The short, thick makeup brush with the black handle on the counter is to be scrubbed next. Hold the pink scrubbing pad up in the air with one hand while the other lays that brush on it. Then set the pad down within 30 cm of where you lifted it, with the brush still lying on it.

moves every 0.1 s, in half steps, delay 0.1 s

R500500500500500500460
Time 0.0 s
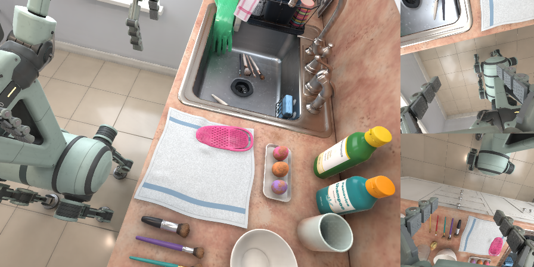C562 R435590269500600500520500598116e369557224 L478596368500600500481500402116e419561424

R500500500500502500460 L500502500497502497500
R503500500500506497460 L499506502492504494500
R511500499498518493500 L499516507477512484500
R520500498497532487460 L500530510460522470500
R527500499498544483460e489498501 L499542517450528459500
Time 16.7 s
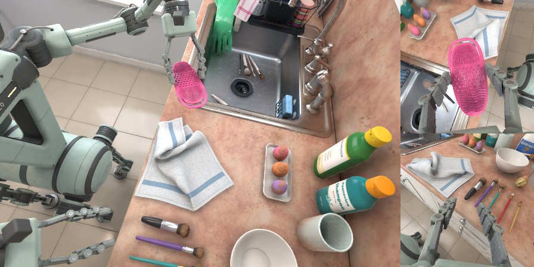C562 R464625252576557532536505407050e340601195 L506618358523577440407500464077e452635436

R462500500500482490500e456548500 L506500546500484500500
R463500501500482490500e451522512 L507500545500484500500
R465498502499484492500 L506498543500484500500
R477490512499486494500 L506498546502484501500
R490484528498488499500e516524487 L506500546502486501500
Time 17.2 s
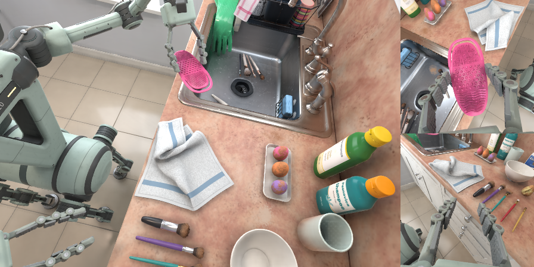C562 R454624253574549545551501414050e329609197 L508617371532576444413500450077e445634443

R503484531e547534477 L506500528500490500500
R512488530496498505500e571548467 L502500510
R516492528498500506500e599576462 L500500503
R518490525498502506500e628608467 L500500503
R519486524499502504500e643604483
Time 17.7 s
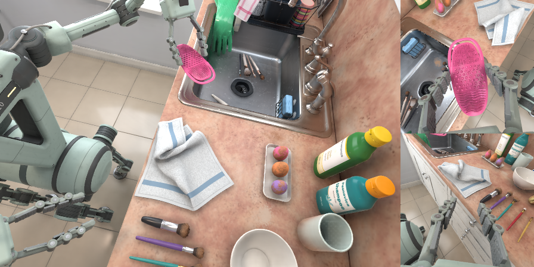C562 R455620261571553547554501416050e352627188 L508617376535577446416500445077e443634445

R525486533498504506500 L500500503500498500500
R532486549495504509500
R538486564493502512500
R544490572491504514500
R548494578491506514500
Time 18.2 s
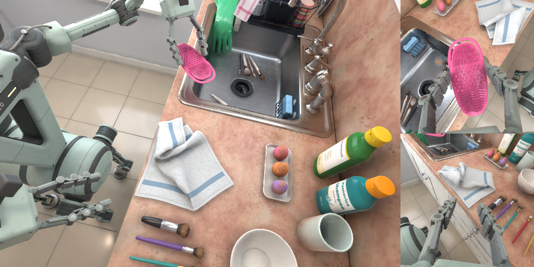C562 R464616274567561542552502415050e396636194 L508617376536577447417500444077e443634445

R548498581493504515500 L500500500
R548502581493504515500
R548502581491504514500
R548502581491506514500
R548502578493506515500
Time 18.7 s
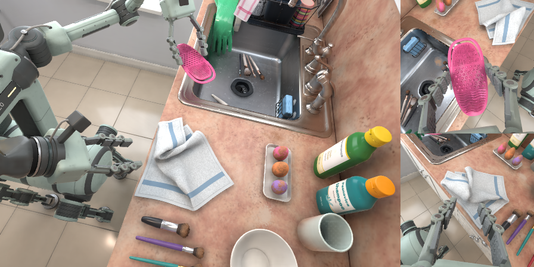C562 R477616296559574533547502412050e426624215 L508617376536577447417500444077e443634445

R549502579493506515500
R549502579491504514500
R548506578493504512500
R544512570494504511500
R537518559495504509500e520462555
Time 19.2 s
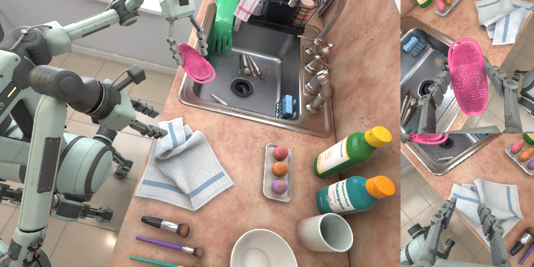C562 R490617317549584523542500409050e441614238 L508617376536577447417500444077e443634445

R528520541498504506500e509472533
R518516522500502503500e506492518
R510514510
R503508503
hold
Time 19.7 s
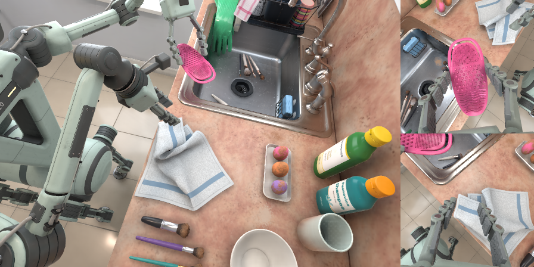C562 R496621326546587520540500408050e443610244 L508618376536577447417500444077e443634445

R500500500500500500500
hold
hold
R504500498502498501500
R511500496500494500500
